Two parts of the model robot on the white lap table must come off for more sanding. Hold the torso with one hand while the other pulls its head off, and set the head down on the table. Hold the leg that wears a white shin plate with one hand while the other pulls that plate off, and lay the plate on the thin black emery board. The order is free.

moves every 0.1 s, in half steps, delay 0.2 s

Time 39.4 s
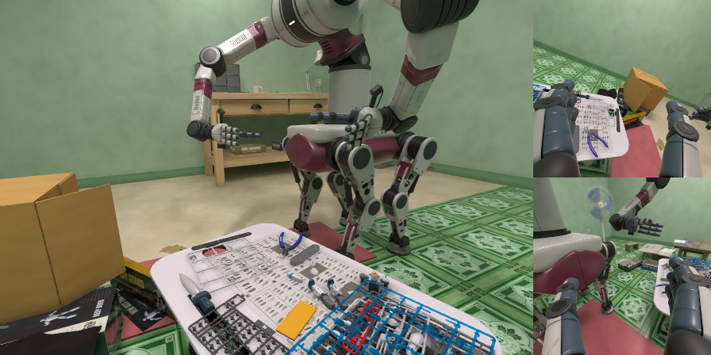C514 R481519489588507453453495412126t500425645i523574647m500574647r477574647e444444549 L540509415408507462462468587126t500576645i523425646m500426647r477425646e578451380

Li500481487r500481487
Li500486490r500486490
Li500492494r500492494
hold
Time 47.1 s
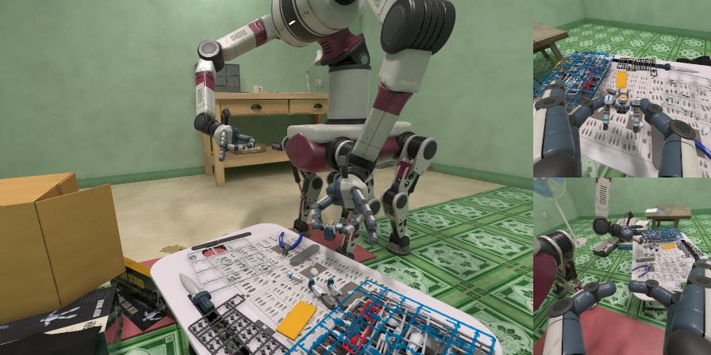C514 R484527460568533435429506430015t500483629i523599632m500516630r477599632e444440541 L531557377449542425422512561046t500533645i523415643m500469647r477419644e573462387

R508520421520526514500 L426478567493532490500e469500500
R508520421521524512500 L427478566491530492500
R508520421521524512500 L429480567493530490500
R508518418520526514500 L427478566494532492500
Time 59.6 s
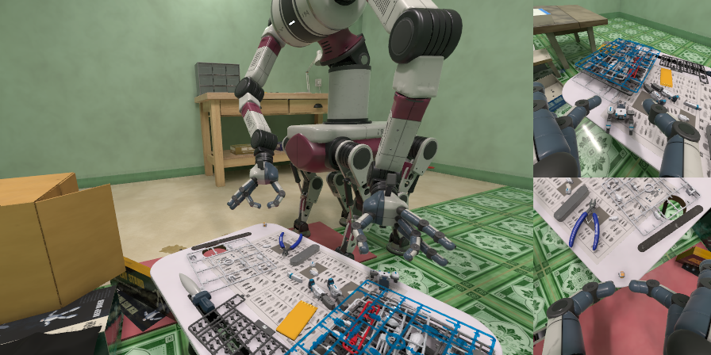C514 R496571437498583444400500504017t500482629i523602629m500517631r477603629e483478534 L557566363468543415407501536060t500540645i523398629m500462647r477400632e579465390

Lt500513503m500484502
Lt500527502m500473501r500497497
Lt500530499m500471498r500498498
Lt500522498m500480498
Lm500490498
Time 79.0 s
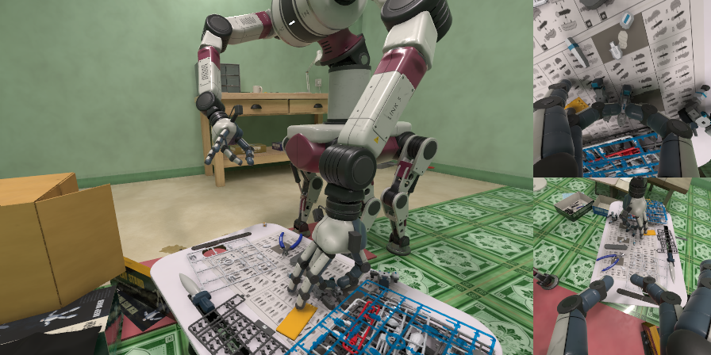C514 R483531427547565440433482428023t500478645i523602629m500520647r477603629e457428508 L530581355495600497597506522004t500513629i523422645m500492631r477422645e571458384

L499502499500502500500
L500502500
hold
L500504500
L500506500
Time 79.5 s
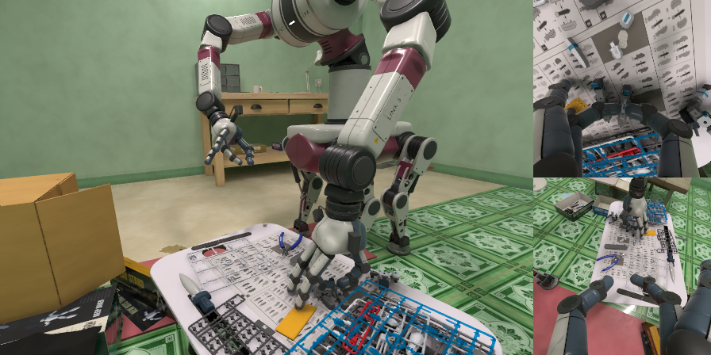C514 R483531427547565440433482428023t500478645i523602629m500520647r477603629e457428508 L530581355494600497598506521004t500513629i523422645m500492630r477422645e571458384

hold
hold
Li500499499m500507496r500499499
hold
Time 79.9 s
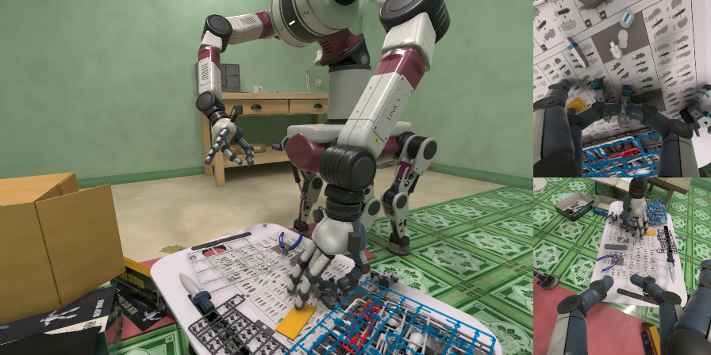C514 R483531427547565440433481428023t500478645i523602629m500520647r477603629e457428508 L530581354494600497598506521004t500513629i523422645m500492630r477422645e570458384

L501506499
L501508499i500498499r500498499
L501508501499502501500
L501508501t500498500i500495498m500505497r500496498
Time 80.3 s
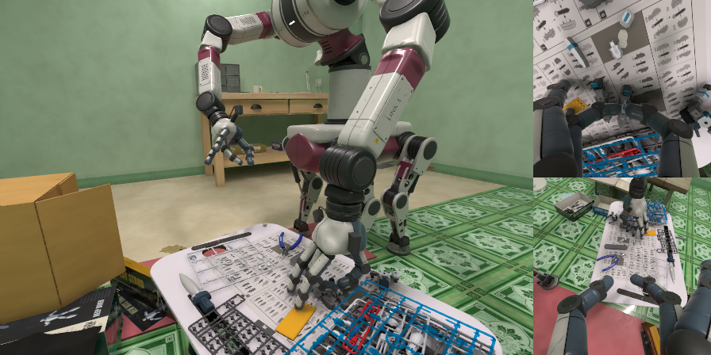C514 R483531427547565440433482428023t500478645i523602629m500520647r477603629e457428508 L530581354494600497598506521004t500513629i523421645m500491630r477421644e570458384

L501510501501500501500i500494497r500494497
hold
L501510501i500496498r500496498
L501510501499500501500
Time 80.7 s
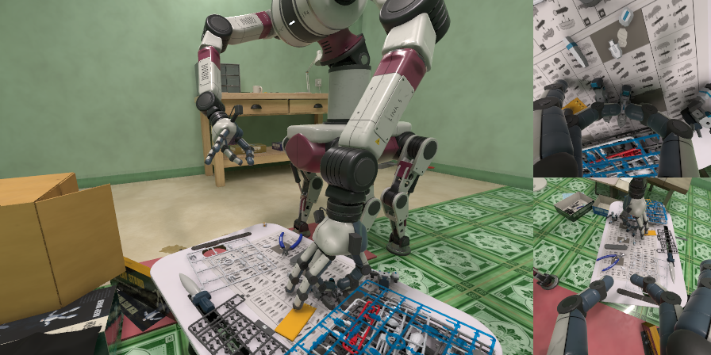C514 R483531427547565440433481428023t500478645i523602629m500520647r477603629e457428508 L530581354493600497598507521004t500513628i523417643m500491630r477417643e570459384

Lt500499501i500497499m500506497r500497499
hold
hold
Li500498498r500499499
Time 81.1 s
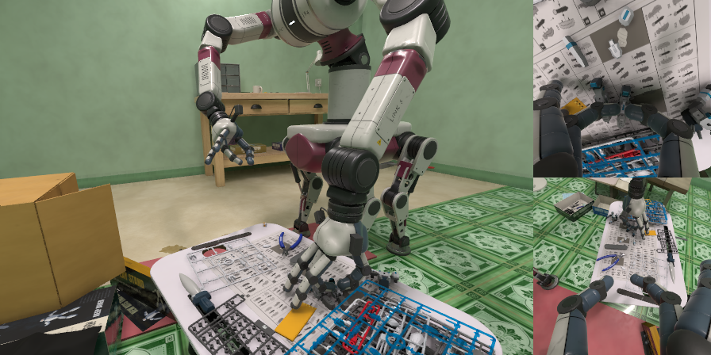C514 R483531427547565440433481428023t500478645i523602629m500520647r477603629e457428508 L530582354493600496597508521004t500512627i523412640m500490630r477413640e571459384

Li500499499m500504498
Lt500500501m500501499r500499500
Lt500501500i500501501m500499500r500500501
Lt500503500i500501501m500498500
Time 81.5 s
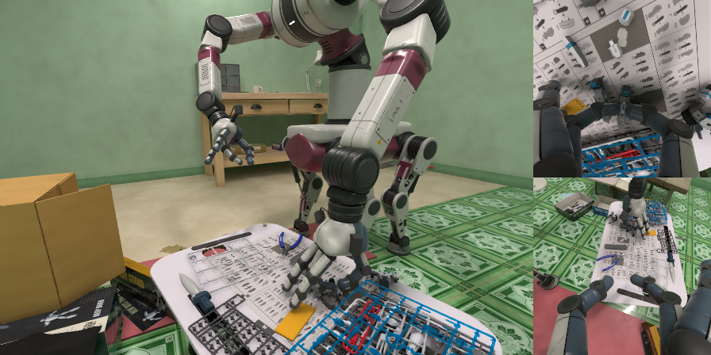C514 R483531427547565440433481428023t500478645i523602629m500520647r477603629e457428508 L530582354493600496597508521004t500512627i523411639m500490630r477411640e571459384

hold
Lm500498501r500498498
L500502503t500503502
L500498503501502501500t500503503
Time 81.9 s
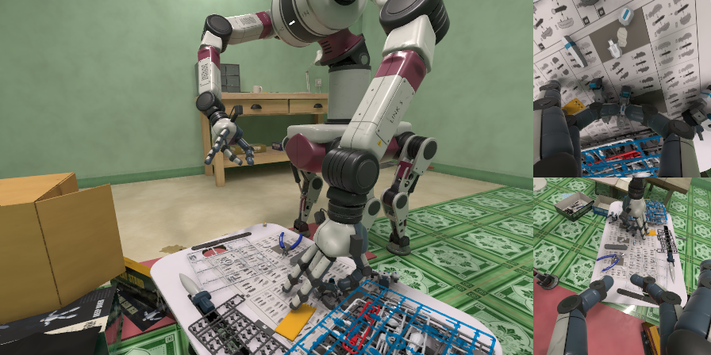C514 R483531427547565440433481428023t500478645i523602629m500520647r477603629e457428508 L530582354493600496597508521006t500513626i523411640m500489629r477412641e571459384

L500494500503502500500t500503503r500497498
L500492500501504499500t500503503r500497498
L500494500501504499500t500501501i500497498m500499500r500495497
L501496501503504500500i500492494m500498500r500489492
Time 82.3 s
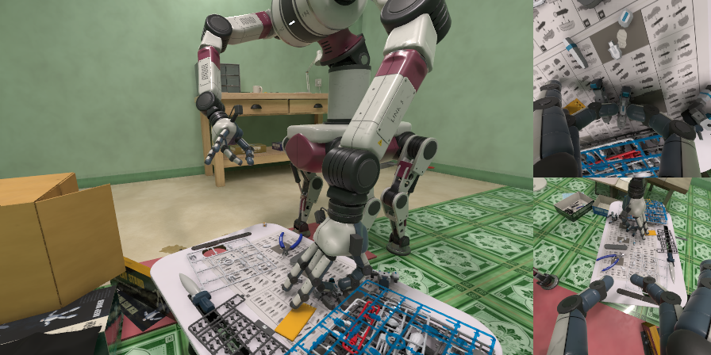C514 R483531427547565440433481428023t500478645i523602629m500520647r477603629e457428508 L530582354492600497598508520010t500515627i523411640m500488630r477413642e571458384

L501498501503504500500i500490493r500491493
Li500490492
Lm500499501r500491492
Li500496496r500490491
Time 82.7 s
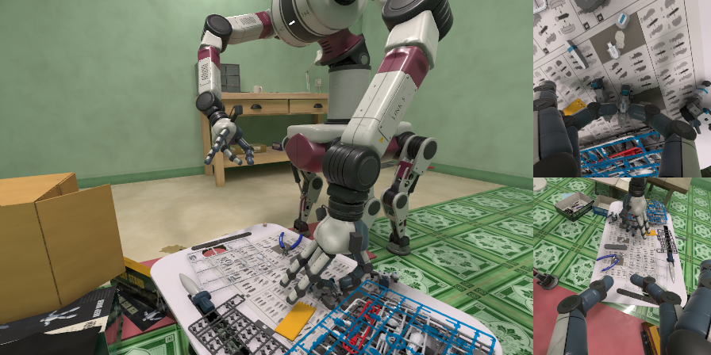C514 R483531427547565440433481428023t500478645i523602629m500520647r477603629e457428508 L531580355493600499598507517012t500516628i523405635m500486630r477407637e571458383

L500500500
Lt500500501
L500496500i500499499r500493494
L500492500500500497500
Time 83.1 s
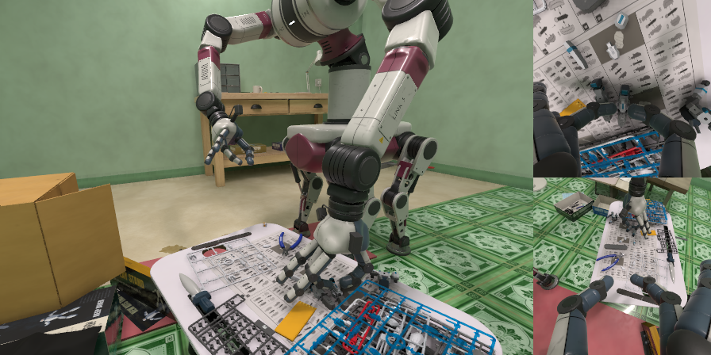C514 R483531427547565440433481428023t500478645i523602629m500520647r477603629e457428508 L531580355493600499598507517013t500516628i523399630m500486631r477403634e571458383

L500492500r500496496
L499492499500500497500r500499499
hold
hold
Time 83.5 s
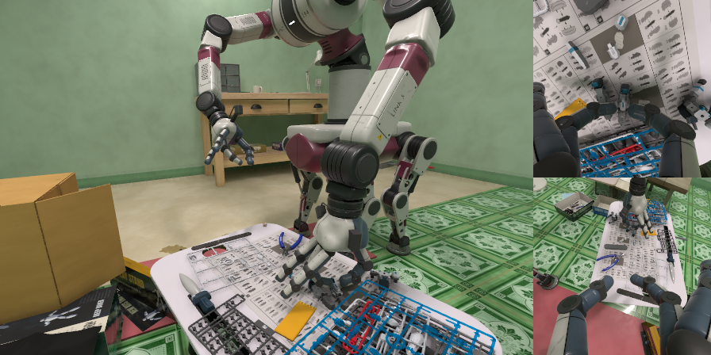C514 R483531427547565440433481428023t500478645i523602629m500520647r477603629e457428508 L531579355494600499598506517013t500516629i523398629m500485631r477397629e571456383

Lt500498500m500502500
Lt500495500m500505500
Lm500505500
Lt500495500m500505500
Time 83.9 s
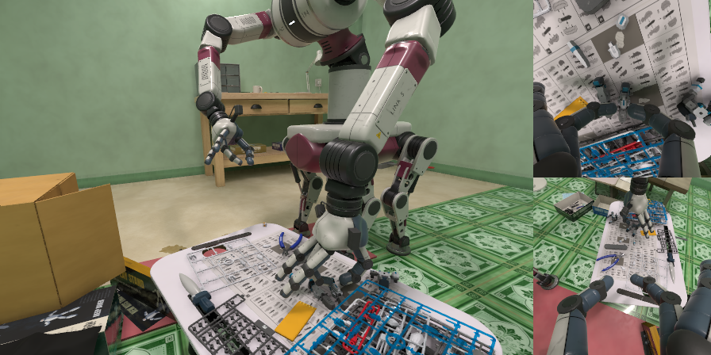C514 R483531427547565440433482428023t500478645i523602629m500520647r477603629e457428508 L530579354495600499598505517011t500515629i523398629m500486631r477397629e571456382

Lt500496500m500505500
Lt500496500m500505500
Lt500496500m500504500
Lt500500499m500501499
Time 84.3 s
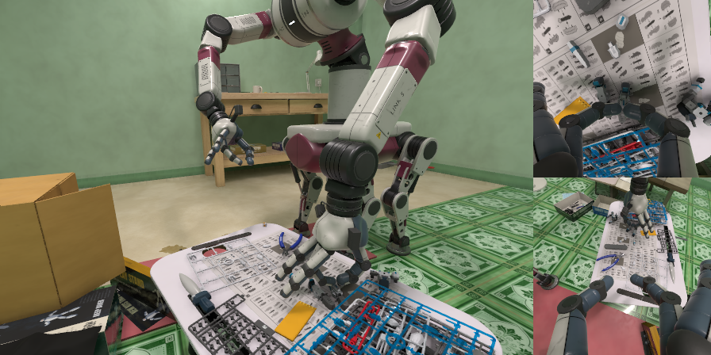C514 R483531427547565440433482428023t500478645i523602629m500520647r477603629e457428508 L530579354495600499598505517000t500510629i523398629m500493631r477397629e571456382

Lt500498498i500501502m500504497r500502502
Li500503503r500505504
Li500505504m500504498r500505504
Li500506505r500505504
L500502500i500506505r500506504
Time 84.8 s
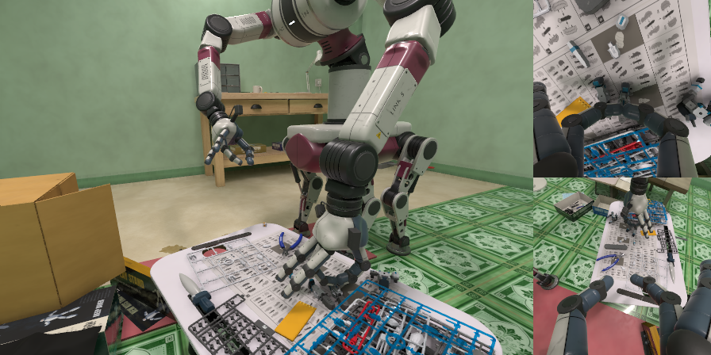C514 R483531427547565440433482428023t500478645i523602629m500520647r477603629e457428508 L530579354495600499598505517000t500509629i523400631m500495630r477401632e571456382

L500504500i500506504r500506504
L501506501i500504503r500505503
L503506500
L500508500i500501501r500501501
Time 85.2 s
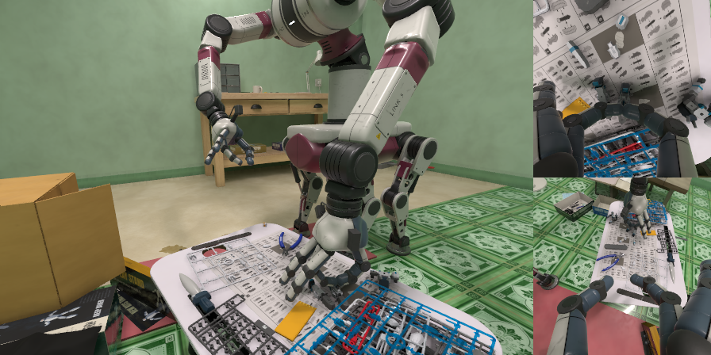C514 R483531427547565440433482428023t500478645i523602629m500520647r477603629e457428508 L530579354495600499598505517000t500509629i523407637m500495630r477407637e571456383

L500508500t500499499
L500506500
L500508500t500498499m500505498
Lt500495498i500502501m500508496r500504502
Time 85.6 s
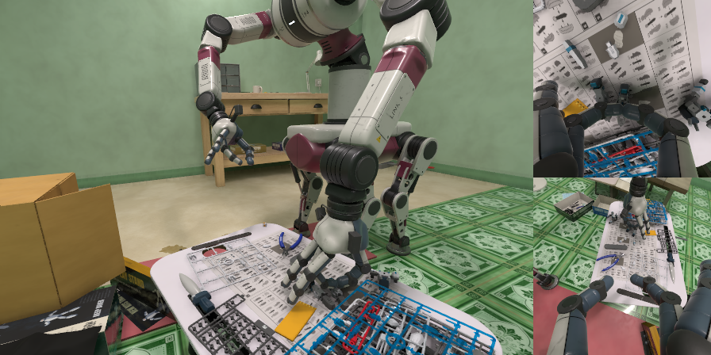C514 R483531427547565440433481428023t500478645i523602629m500520647r477603629e457428508 L531580354495600499598505517000t500509628i523408638m500495630r477409638e570457383

Li500504502r500507504
Li500505503r500507504
Li500507504r500506503
Li500507504r500506503
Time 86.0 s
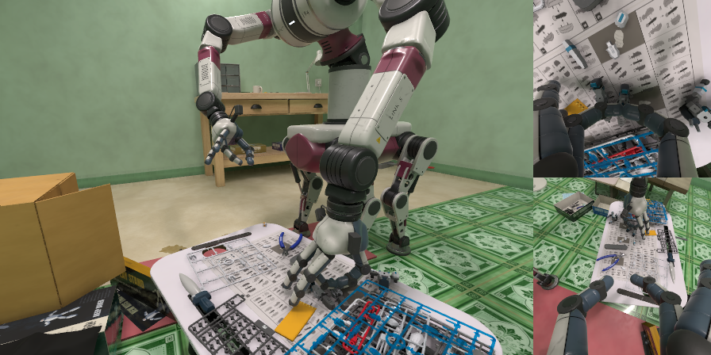C514 R483531427547565440433482428023t500478645i523602629m500520647r477603629e457428508 L531581354495600499598505517000t500508627i523412640m500495629r477413640e570458384

L501508501i500506503r500505503
L501510501i500504502r500504502
L501512501i500503501
L499512501i500503501r500502501
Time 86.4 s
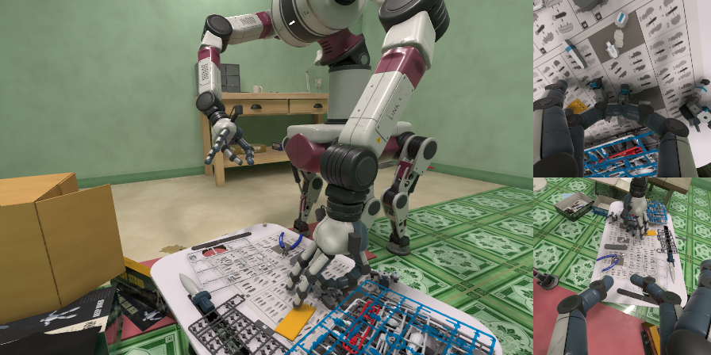C514 R483531427547565440433481428023t500478645i523602629m500520647r477603629e457428508 L531581354495600499598505517000t500508627i523419644m500495629r477420644e570458384

hold
hold
L501506501
L501500501
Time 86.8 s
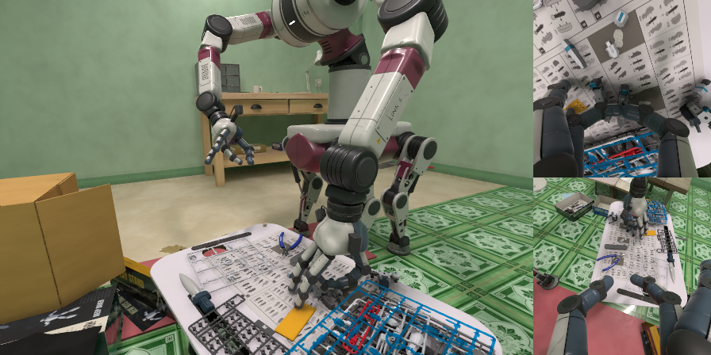C514 R483531427547565440433481428023t500478645i523602629m500520647r477603629e457428508 L531581354495600499598505517000t500508627i523422645m500495629r477421645e570458384

L500496500
L499492501
R500500500 L500492500
hold
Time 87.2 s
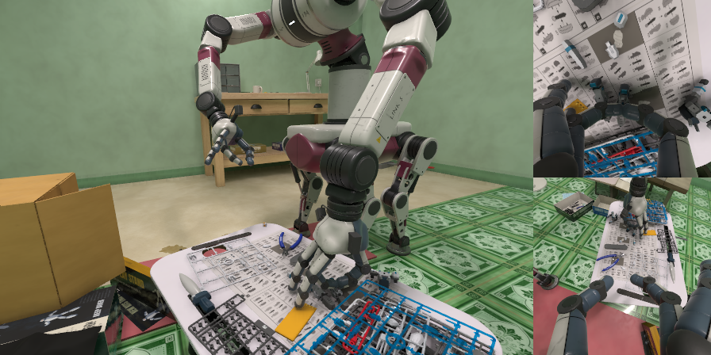C514 R483531427547565440433482428023t500478645i523602629m500520647r477603629e457428508 L531580354495600499598505517000t500508628i523422645m500495630r477422645e570457383

Lt500499498i500494497m500503497r500494497
Lt500505500i500486492m500495499r500486492
Lt500509501i500481489m500490500r500482489
Li500485490m500490501r500483489
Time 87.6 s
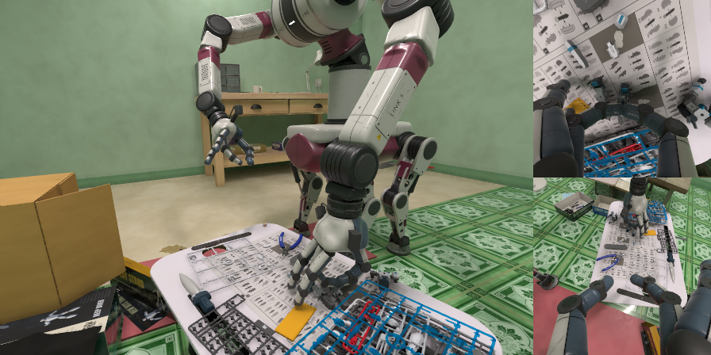C514 R483531427547565440433481428023t500478645i523602629m500520647r477603629e457428508 L531579354495600499598505517000t500509628i523419643m500495630r477419644e571456383

Li500489492r500487491
Li500493494
hold
Lr500498498
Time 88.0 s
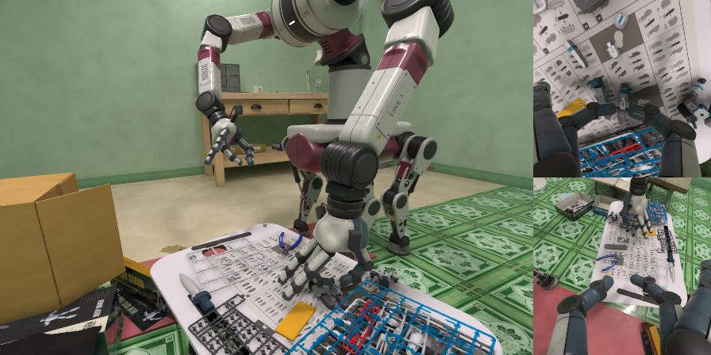C514 R483531427547565440433481428023t500478645i523602629m500520647r477603629e457428508 L531579354495600499598505517014t500516629i523401632m500485630r477399630e571456383

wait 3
L500500506500500503500t500501500m500499500
L499498513497498506500e518498498
L499498516497496509500e525496497
L497500520497494511500t500501500
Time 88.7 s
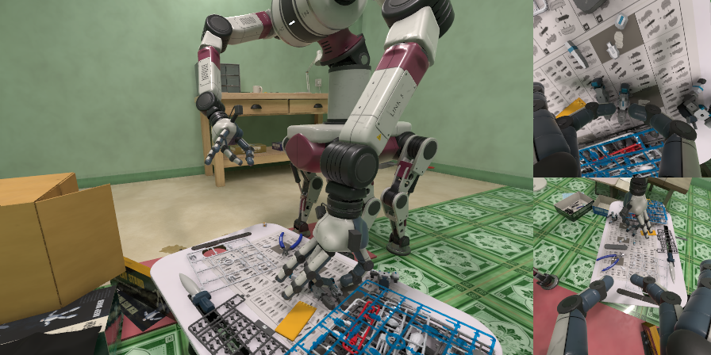C514 R483531427547565440433482428023t500478645i523602629m500520647r477603629e457428508 L531579355494600499598506517016t500517629i523398629m500484630r477399631e571456383

L497506520499496513500
L497508517499496510500
L500512511500498506500
L500516506
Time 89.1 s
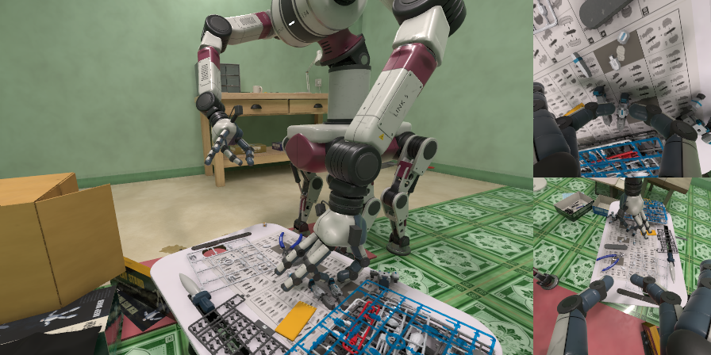C514 R483531427547565440433481428023t500478645i523602629m500520647r477603629e457428508 L530580359487599497597514520017t500518629i523398629m500483631r477399631e576455382

L500510500499500501500
hold
L500500500
hold
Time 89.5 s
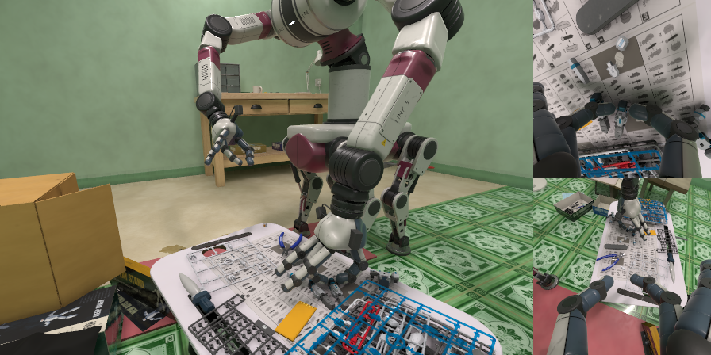C514 R483531427547565440433482428023t500478645i523602629m500520647r477603629e457428508 L530582360484599496596516521017t500518629i523398629m500483631r477399631e576457383

Lt500495500m500505500r500498498
hold
Lt500495500m500505500
Lt500496500m500505500r500498498
Lt500502500m500501500
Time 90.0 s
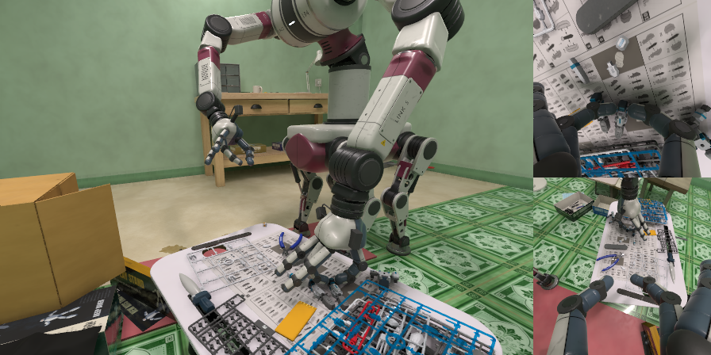C514 R483531427547565440433482428023t500478645i523602629m500520647r477603629e457428508 L530582360484599496596517521011t500515629i523398629m500487631r477399631e576457383

Lt500499498i500501501m500504497r500499499
Lt500497497i500505504m500508495r500502501
Lt500494496i500506505m500510494r500505504
Li500506505r500506505
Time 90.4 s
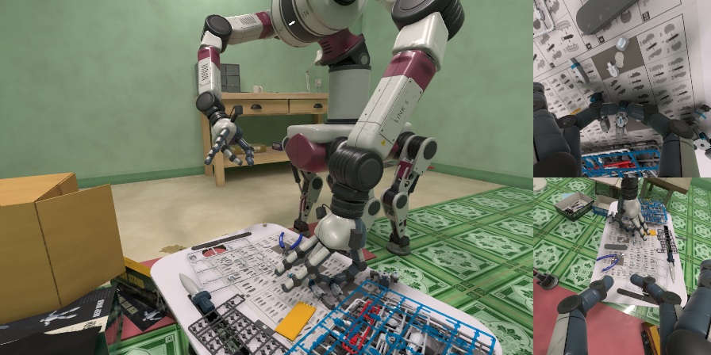C514 R483531427547565440433482428023t500478645i523602629m500520647r477603629e457428508 L530582360484599496596517521008t500515629i523398629m500489631r477400632e576457383

Lt500493496i500506505m500510495r500505503
Li500507505r500503502
Li500507504r500503502
Li500507504r500506503
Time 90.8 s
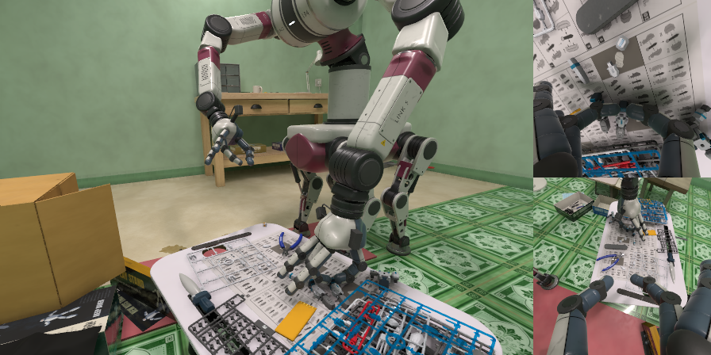C514 R483531427547565440433482428023t500478645i523602629m500520647r477603629e457428508 L530582360484599496596517521007t500514629i523405635m500490630r477408638e576457383

L500498503i500507504r500505503
L500492506i500507504r500504502
L497482509i500507504r500505502
L497470511i500506503r500504502
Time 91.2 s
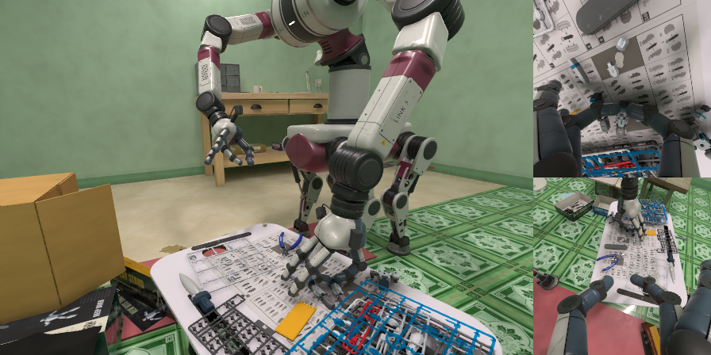C514 R483531427547565440433482428023t500478645i523602629m500520647r477603629e457428508 L530582360484599496596516521007t500514629i523413640m500490630r477414641e576457383

L497468511i500505502r500504502
L500474508r500504502
L500484506
hold
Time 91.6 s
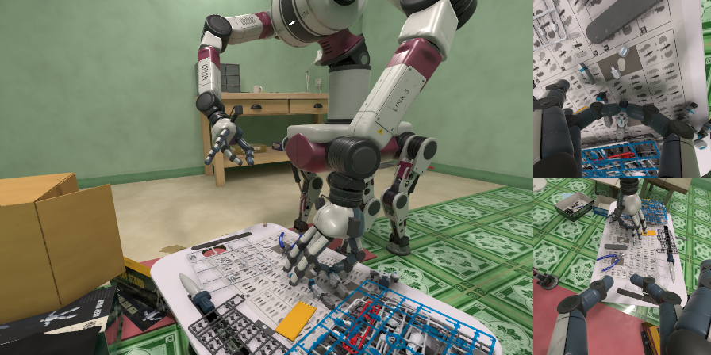C514 R483531427547565440433481428023t500478645i523602629m500520647r477603629e457428508 L529577362484599496596517521007t500514629i523421644m500490630r477419644e579452380

hold
hold
L497496503500504500500
L494490509499510501500
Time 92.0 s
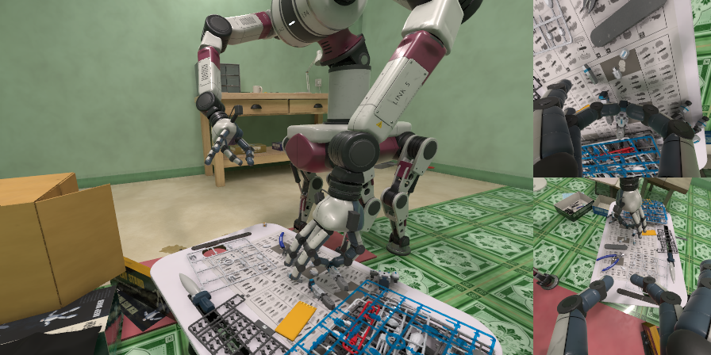C514 R483531427547565440433482428023t500478645i523602629m500520647r477603629e457429508 L529575363484599496596517521007t500514629i523423645m500490630r477422645e580450379

L492482514496520504500
L490474519494528506500
L488470521493534507500
L486468523493536507500
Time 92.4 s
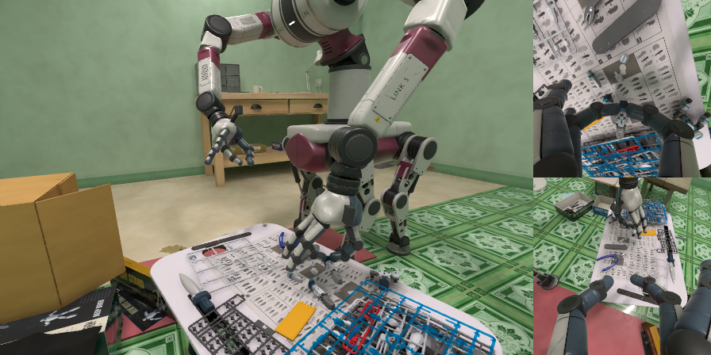C514 R483531427547565440433482428023t500478645i523602629m500520647r477603629e457428508 L528572365482598496598519510007t500514629i523423645m500490630r477422645e581449378

L485468524493536507500e520480494
L483470523492536509500
L485476524492536509500
L485478524493536507500
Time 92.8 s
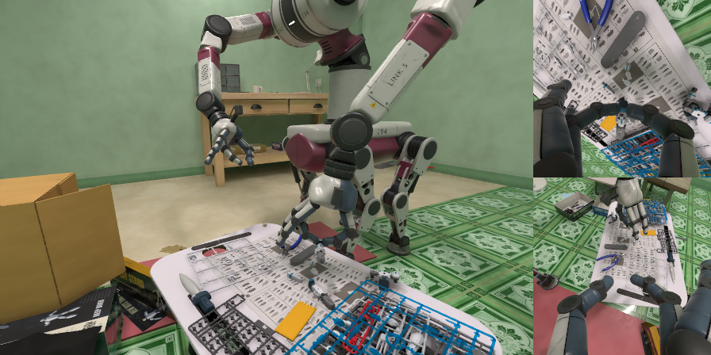C514 R483531427547565440433482428023t500478645i523602629m500520647r477603629e457428508 L525565370475597496596524483007t500514629i523423645m500490630r477422645e584444376

L485482524493536507500
L485486524493536507500
L486490526493536507500
L485492524492534509500
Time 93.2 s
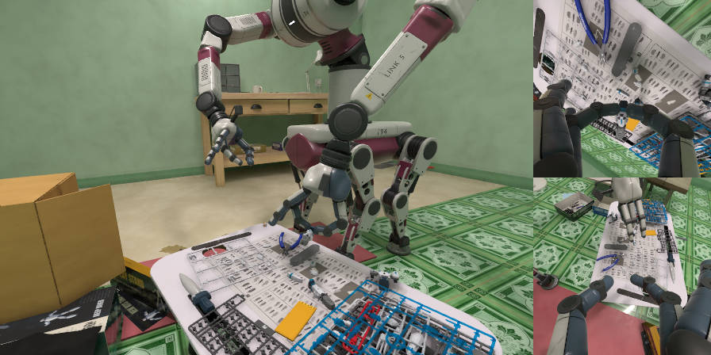C514 R483531427547565440433482428023t500478645i523602629m500520647r477603629e457429508 L521561375469595498586527457007t500514629i523423645m500490630r477422645e586441375

L485492521492534509500
L485492524493536507500
L483490523492536506500
L485490524492536506500
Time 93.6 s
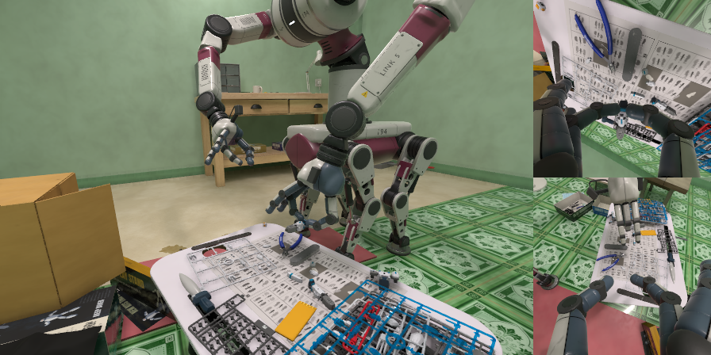C514 R483531427547565440433482428023t500478645i523602629m500520647r477603629e457429508 L518559380463593501570528435007t500514629i523423645m500490630r477422645e586440375

L486490523493536507500
L486492523493536507500
L485492524492536509500
L483492523492536509500
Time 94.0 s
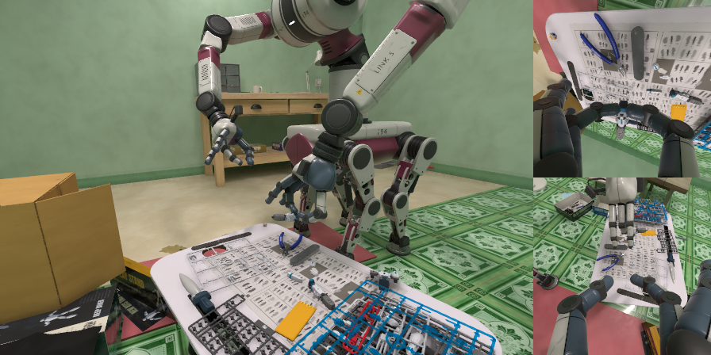C514 R483531427547565440433482428023t500478645i523602629m500520647r477603629e457428508 L515557385460591506549527417007t500514629i523423645m500490630r477422645e584439374

L483490523493536507500m500509496
L483490523493536507500
L485492524493536507500
L486492523492536506500
